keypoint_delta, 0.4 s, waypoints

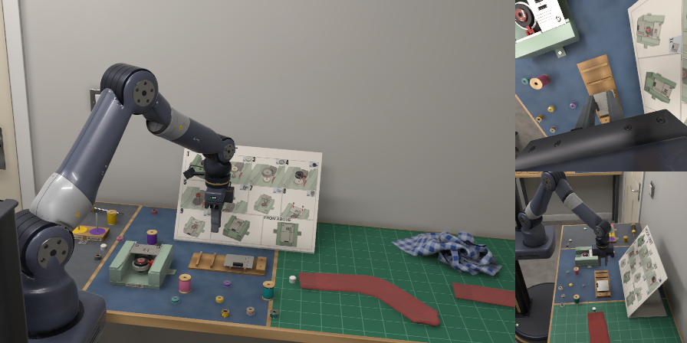R -73 697 1394, 1 100 0, 10 0 100, 22. Base. Camera 814, 2 36 93, 100 -6 0

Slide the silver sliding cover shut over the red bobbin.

R563519462501500500500501500 B500500500
